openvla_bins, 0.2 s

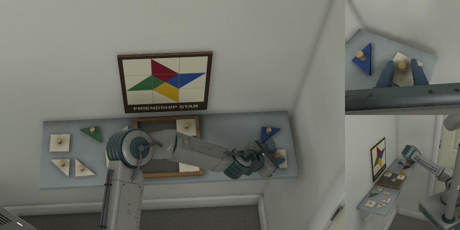R 330 129 1797, 66 -5 75, 54 73 -43, 32. Camera 1641, 0 -51 -86

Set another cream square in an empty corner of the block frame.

128 128 129 128 128 128 17
